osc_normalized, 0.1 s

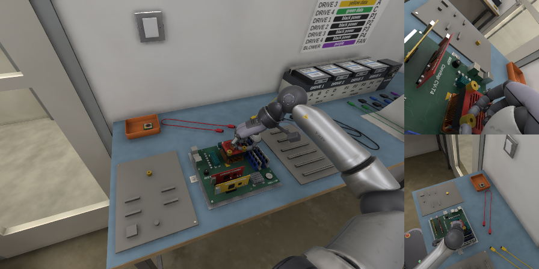R 396 -351 57, -1 0 -100, 55 83 -1, 4, tips 15 27 90, 15 50 92, 6 38 52, -9 36 47. Base. Head -30 42. Camera 123 -45 474, 64 -37 -67, -50 -87 0

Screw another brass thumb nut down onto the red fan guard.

[0.000, 0.000, 0.000, 0.000, 0.000, 0.000, 1.00, 0.000, 0.000, 0.000, 0.000, 0.000, 0.000, 0.000, 0.000, 0.000, 0.000, 0.000, 0.000, 0.000, 0.000, 0.000, 0.000, 0.000]
